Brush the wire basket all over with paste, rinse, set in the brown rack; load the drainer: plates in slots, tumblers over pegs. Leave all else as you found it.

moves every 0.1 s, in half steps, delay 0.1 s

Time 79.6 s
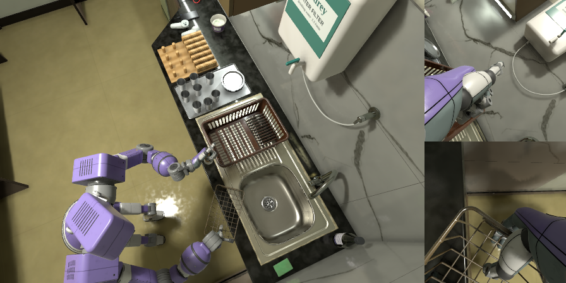C570 R499858257521574564484567428034t515521624i521571626m504569626r488570622e434820201 L500787336597494477477505403000t565405580i522460559m505461558r488463551e396832357

Rt500504500m500495500r500495500
Rt500504500m500495500r500501500
Rt500504500m500494500
Rt500499500m500494500
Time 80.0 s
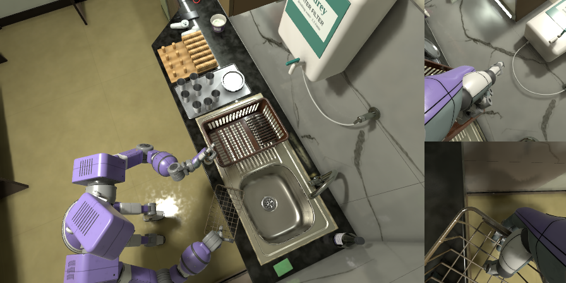C570 R499858257521574564484567428028t515525624i521574626m504563626r488568622e434820201 L500787336597494477477505403000t565405580i522460559m505461558r488463551e396832357

Rm500494500
Rm500494500
Rt500501500i500499500m500499500
Rt501514497i500492499m500497498r500498500
Rt502526492i499485497m500494496r500496499
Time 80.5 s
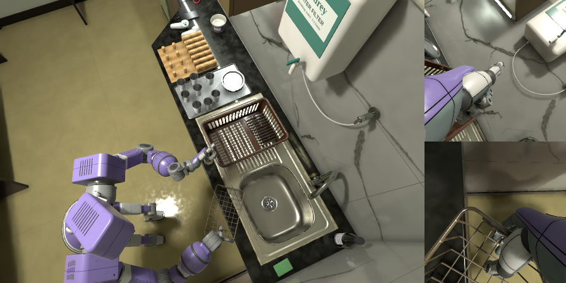C570 R499858257521574564484567428025t515525624i521573626m504558626r488569622e434820201 L500787336597494477477505403000t565405580i522460559m505461558r488463551e396832357

Rt503532488i499481495m500490495r500495499
Rt502521491m500489494r500494498
Rt501516494i500489497m501486494r500494498
Rr501494498
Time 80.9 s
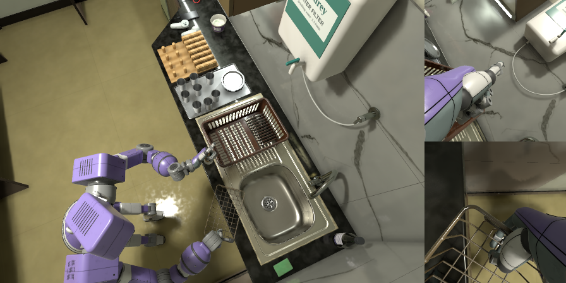C570 R499858257521574564484567428000t516543620i521562623m504554624r487566621e434820201 L500787336597494477477505403000t565405580i522460559m505461558r488463551e396832357

Rt501516493i499489497m501487495r501495499
Rt501517493i499488496m500486494
Rt501518492i499487495m500485493
hold
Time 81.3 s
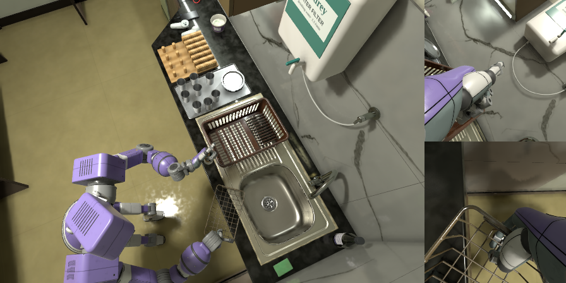C570 R499858257521574564484567428000t516543621i521561624m502553625r487565621e434820201 L500787336597494477477505403000t565405580i522460559m505461558r488463551e396832357

Rr501494499
Rt499514494i499489497m498488495r500495499
Rt498510497i498492498m497490496r500496499
Rt497508497i498493498m497486493
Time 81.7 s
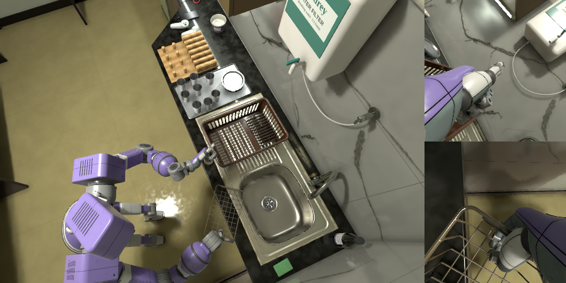C570 R499858256521574564484567428000t517543621i522561624m507554626r487564621e434820201 L500787336597494477477505403000t565405580i522460559m505461558r488463551e396832357

Rt499511496i499490497m499485492r501495499
Rt500514494i499488495m501484491r501495498
Rt501517493i500486495r502494498
Rr502494498
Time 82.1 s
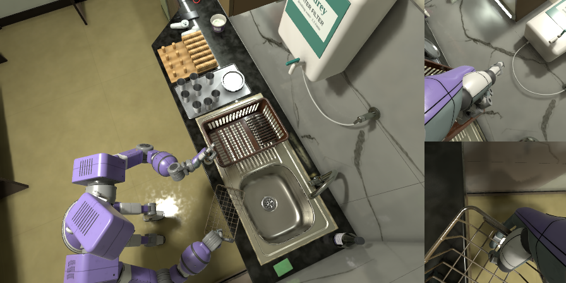C570 R499858257521574564484567428000t515542621i521561624m501553625r486563621e435820201 L500787336597494477477505403000t565405580i522460559m505461558r488463551e396832357

Rt500517493i500487495
hold
hold
hold
Rm504484491
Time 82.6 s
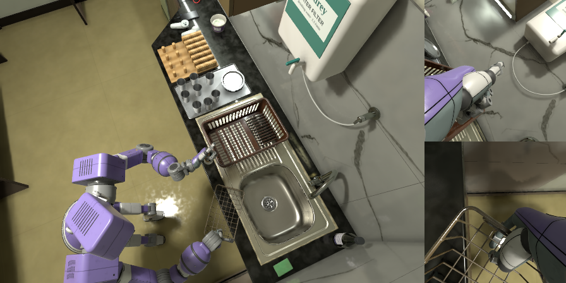C570 R499858257521574564484567427000t515542621i521561624m501553625r487563621e434820201 L500787336597494477477505403000t565405580i522460559m505461558r488463551e396832357

hold
hold
Rt499516493
hold
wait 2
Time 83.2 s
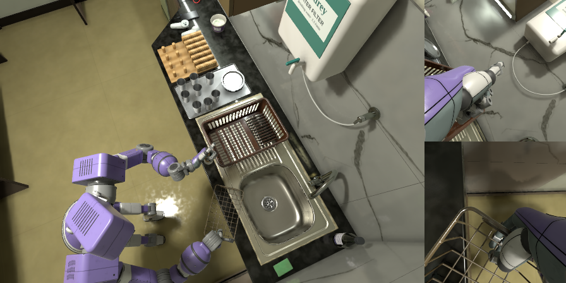C570 R499858257521574564484567427000t516543621i522561624m505553625r487563621e435820201 L500787336597494477477505403000t565405580i522460559m505461558r488463551e396832357

Rt498515494r501493498
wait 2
R507494511500500502500
R513488523499500504500 L504502498500502502500
R518486532499502504500 L516514486498506502500
R520486534499502504500t496507498i499491497m500485492 L529530470498512500500
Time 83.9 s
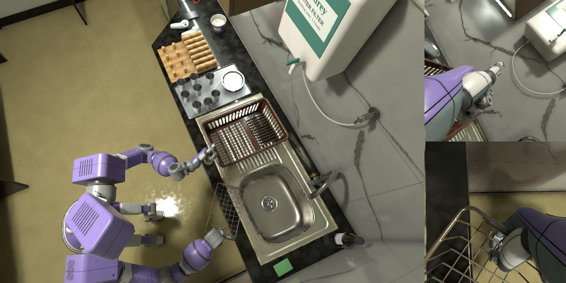C570 R502857261520575563482566427000t516543621i522561624m505553625r487563621e438818206 L502789334597495475475504403000t565405580i522460559m505461558r488463551e396832357

R515496524499500504500t496508498 L541542457496518500500
R507502511t497511496i499489496m500484491r501493497 L552552447494522501500
R502504502t497514494i499486494m501483490r502492497 L555556443494526501500
L555556443494526501500
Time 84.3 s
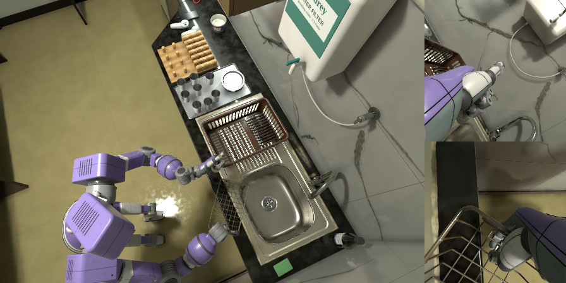C570 R504856264518577562481564426000t516542621i521561624m505553625r487562621e440816210 L512799323592493460460501408000t565405580i522460559m505461558r488463551e399833352

L554558447494524503500
Ri499487495 L547556454494522501500
L532552468496516500500
L516544482498510500500
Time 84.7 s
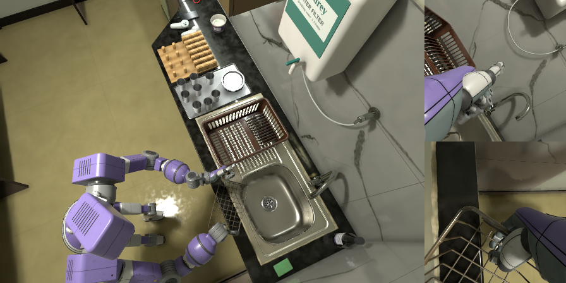C570 R504857264518576562481564426000t516542621i522561624m505553625r488563621e440817210 L521811313584492447447497415000t565405580i522460559m505461558r488463551e403834347

L505530493
L500520498
Rt496513495 Lm500496496
hold
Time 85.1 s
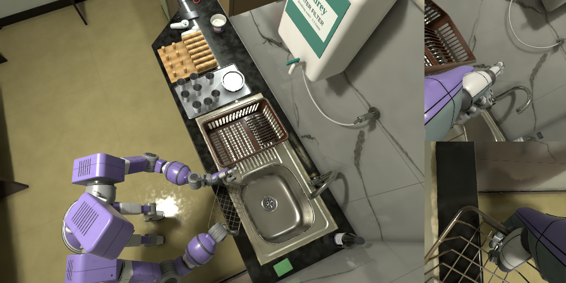C570 R504856264518577562481564426000t516542621i522561624m505553625r488563621e440816210 L522814312583492445445498416000t565405580i522460559m505462558r488463551e403835346

hold
L500512502
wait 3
R502500502
hold
hold
L518512498
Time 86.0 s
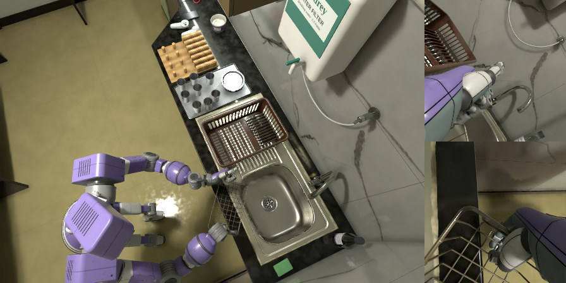C570 R504857264518577562481564426000t516542621i522561624m505553625r488563621e440817211 L522814312583493445445498416000t565405580i522460559m505462557r488463551e403835346

L535512492496502499500
Rt497513495r501491496 L547512486496504499500r499498497
R504502500 L555512485496504499500
L559512485496504499500
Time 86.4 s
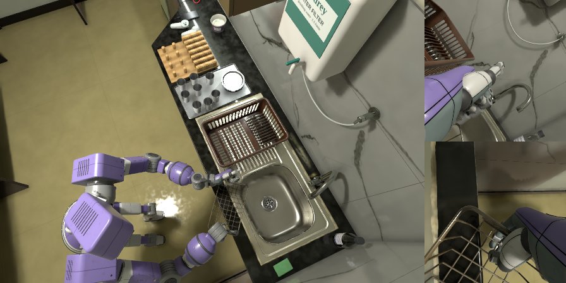C570 R503856264518577561481564426000t516542621i522561624m505553625r487562621e440816211 L529814310583494444444498417000t565405580i522460559m506462557r488464550e410832343

L556512483496504497500
L556512483496504497500
L556512483496504497500
L546512478496504497500
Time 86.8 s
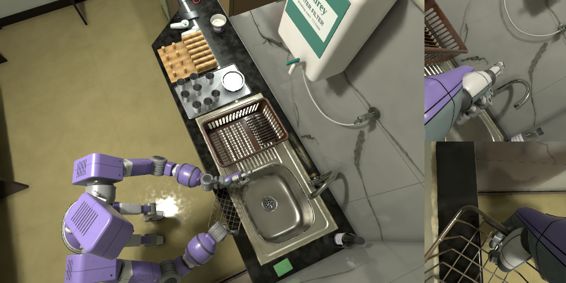C570 R503856264518577561481564426000t516542621i522561624m505553625r487562620e441816211 L540814306581494441441498419000t565405580i522460559m506462557r488464549e420827336

L533512474r500498497
L520512469494502497500
L512512464494502497500
L500512454
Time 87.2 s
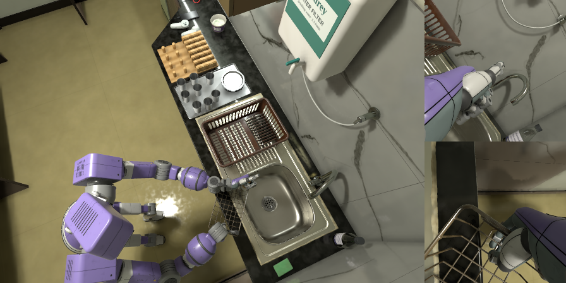C570 R503856264518577562480564426000t516542621i521561624m505552625r487561620e441816211 L547815301579495439439499421000t565405580i522460559m506462557r488464549e424825330

L489510445
L483510442
Ri499486495m500483490 L483512446
L483512448
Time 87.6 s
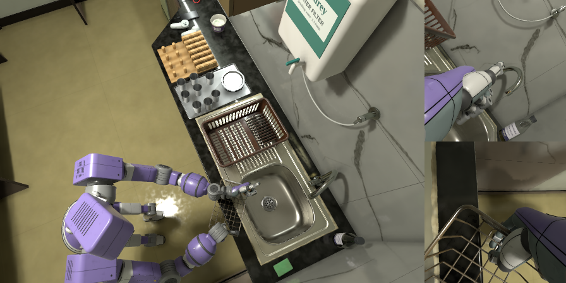C570 R504856264518577562480564426000t516542621i521561624m505552625r487561620e441816211 L545815290579494438438500421000t565405580i522461559m506462557r488464549e423827323

L486512455
L495512489
L505512524
L512512547
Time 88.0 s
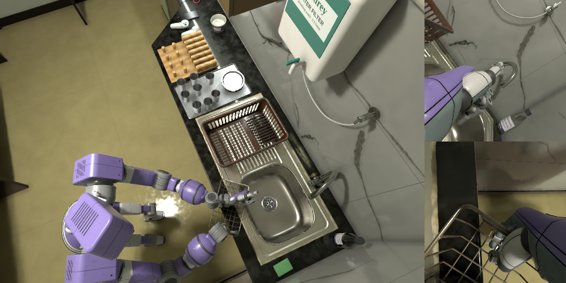C570 R504856264518576562481564426000t516542621i521561624m505552624r487561620e441816211 L543815283579494438438499421000t565405580i522461559m506462557r488464549e423828320

L514512561
L514512565
L512510563
L507510558
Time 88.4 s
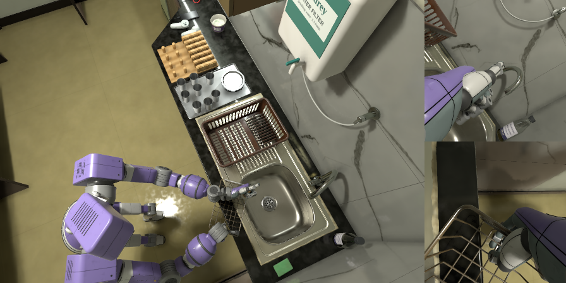C570 R504856264518577562481564426000t516542621i522561624m505552624r487561620e441816211 L546815294579493439439498421000t565405580i522461559m506462557r488464549e424826326

L500510550498498498500
L490510550
L477510541500498498500
L464510537500496498500
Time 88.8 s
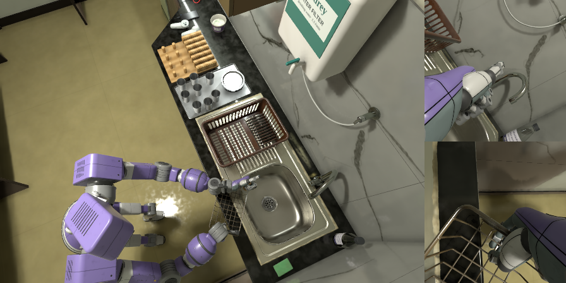C570 R504856264518577561481564426000t516542621i522561624m505552624r487561620e441816211 L545814302579492440439496421000t565405580i523460559m506462557r489465548e422826333

R500506498504502500500 L452512532502494498500
L445512529
L443512527502496500500
L443512527502496500500
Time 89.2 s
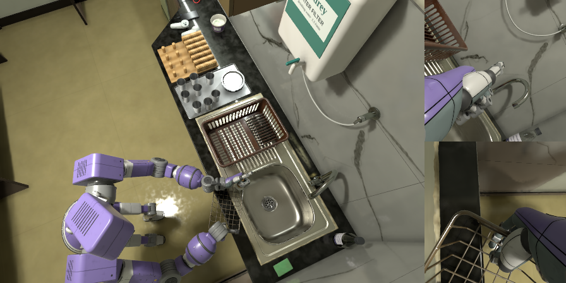C570 R504856264518577561482563425000t513542621i522560624m505553625r487562620e441816211 L536814306581492443442496419000t565405580i523460559m506462557r488465549e413831340

L441512527502496498500
Rt504513496r502491496 L441512527502496498500
L445512527502496500500
Rt506513496m501484491 L445512527502494502500
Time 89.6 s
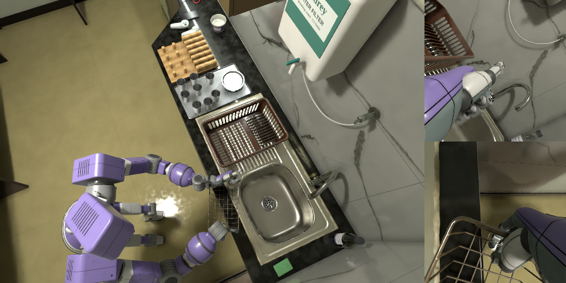C570 R504857265517578561483563424000t510543621i523560624m505553625r487564621e441816211 L524814310583491445445496417000t565405580i523461558m506463557r488464549e404835345

Rm501485492r502490496 L451512526m499495496
L468514520
Rt511514495m502485492r501491496
hold
